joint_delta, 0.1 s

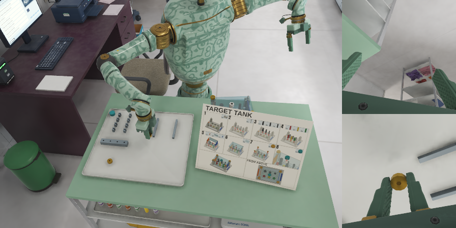R joints 89 86 -89 100 118 -97 1, 409 -510 81, 2 1 -100, -67 74 -1, 24. L joints 135 85 -110 127 119 -102 74, 428 378 231, 38 0 -92, 0 100 0, 110. Torso joints 307. Base. Camera 1189 -738 1056, -62 28 -73, 49 87 -8

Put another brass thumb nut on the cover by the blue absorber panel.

R520503525506534438440476 L500501500500500500500500 B500500500
